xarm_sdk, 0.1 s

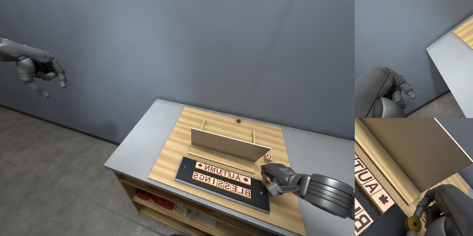R 341 -290 925, 0 0 -100, 100 9 0, 10, tips 17 29 106, 18 64 108, 6 45 63, -10 43 56, -22 42 51. L 387 400 1256, 0 0 -100, -98 18 0, 26, tips 15 -19 124, 15 -75 125, 6 -44 75, -10 -40 66, -22 -39 60. Base. Head 7 42. Camera 73 10 1469, 73 9 -67, 12 -99 0
right.set_servo_cartesian([341.1, -290.2, 924.9, 179.8, 0.3, 95.4])
right.set_gripper_position(92)
right.move_thumb(17.4, 29.3, 106.2)
right.move_index(18.0, 64.2, 107.9)
right.move_middle(6.4, 45.2, 62.7)
right.move_ring(-10.2, 42.6, 55.7)
right.move_little(-21.9, 41.5, 50.7)
left.set_servo_cartesian([386.6, 400.1, 1256.3, -179.8, 0.1, -100.2])
left.set_gripper_position(226)
left.move_thumb(15.3, -18.6, 124.1)
left.move_index(15.0, -74.6, 125.4)
left.move_middle(6.5, -43.6, 74.7)
left.move_ring(-9.8, -40.4, 66.1)
left.move_little(-21.6, -38.9, 59.8)
base.move(0.0, 0.0, 0.0)
head.move(6.9, 42.3)

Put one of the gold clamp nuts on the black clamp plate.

right.set_servo_cartesian([346.1, -231.4, 922.8, 180.0, -0.2, 98.7])
right.set_gripper_position(0)
right.move_thumb(17.5, 34.3, 104.6)
right.move_index(19.1, 58.1, 105.1)
right.move_middle(6.4, 45.2, 62.3)
right.move_ring(-10.4, 42.6, 55.6)
right.move_little(-21.3, 41.0, 50.9)
left.set_servo_cartesian([386.7, 400.1, 1256.3, -179.8, 0.1, -100.2])
left.move_thumb(15.2, -18.9, 124.3)
left.move_index(15.3, -74.5, 125.1)
left.move_middle(6.5, -43.7, 74.8)
left.move_ring(-9.9, -40.4, 66.5)
left.move_little(-20.9, -39.1, 59.2)
base.move(-0.1, -0.3, 0.0)
